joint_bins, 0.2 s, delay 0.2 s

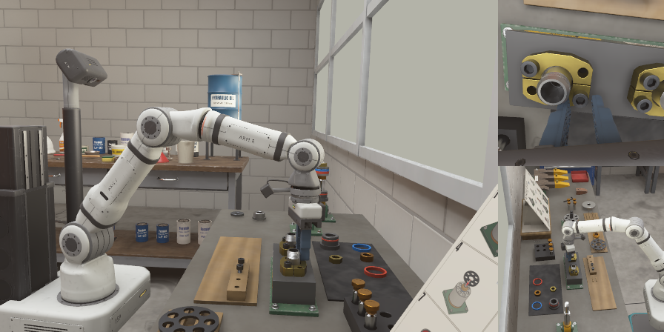R joints 10 32 72 0 76 153, 664 -101 92, 0 0 -100, -30 95 0, 23. Torso joints 277. Base. Camera 679 -957 397, -16 98 -13, 99 17 2

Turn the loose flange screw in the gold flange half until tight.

128 126 131 128 127 40 47 128 128 128 128
